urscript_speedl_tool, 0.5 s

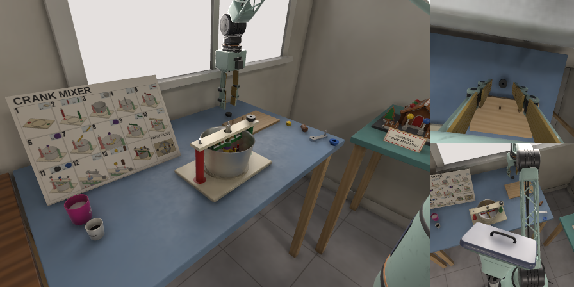R 76 413 1103, 0 100 0, 72 0 69, 63. Base. Camera 488, 2 51 86, 100 -3 0

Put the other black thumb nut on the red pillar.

speedl(in_tool([-0.009, 0.006, 0.040, 0.00, 0.00, 0.02]), a=5)
rq_move(164)
set_base([0.000, 0.000, 0.000])
